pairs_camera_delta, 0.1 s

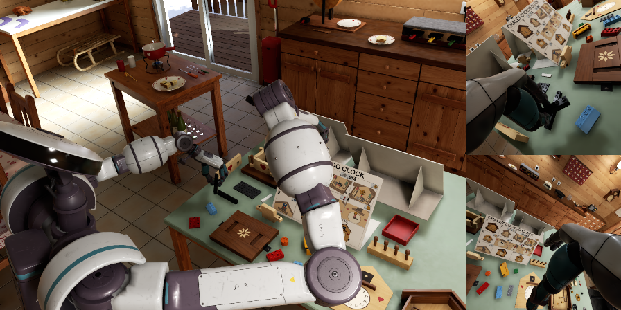R 202 -12 1251, 9 82 57, 80 -40 45, 119, tips 21 -14 152, 30 130 154, 6 130 155. L -77 121 1917, 11 81 57, -99 10 5, 10, tips 21 -42 153, 34 -72 155, 9 -73 155. Base. Camera 1295, -9 -81 -58

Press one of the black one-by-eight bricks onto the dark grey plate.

R: position x=+0 y=+0 z=+0 rotation rx=+0.1 ry=+0.0 rz=+0.0 | L: position x=+33 y=-23 z=+5 rotation rx=-0.4 ry=-7.0 rz=-5.6 grip=-10 thumb thumb_x=+3 thumb_y=-22 thumb_z=-7 index index_x=-2 index_y=+12 index_z=-4 middle middle_x=+0 middle_y=+9 middle_z=-4 | base forward=+0 left=+0 turn_left=+0.0
